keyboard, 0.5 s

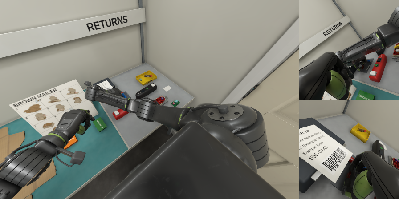R -237 581 469, -6 99 15, 68 -7 73, 10, tips 18 29 106, 18 64 107, 6 43 71, -10 40 63, -21 39 57. L -250 413 214, 6 88 48, -8 48 -87, 0, tips 21 -44 80, 17 -47 124, 6 -44 74, -10 -40 66, -22 -38 60. Base. Head -39 52. Camera 594, 0 78 62, 100 0 0

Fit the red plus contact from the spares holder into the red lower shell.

R> r19 x10 thumb 1 2 0 index 1 -3 0 middle 1 0 -4 ring 0 0 -4 little -1 1 -3
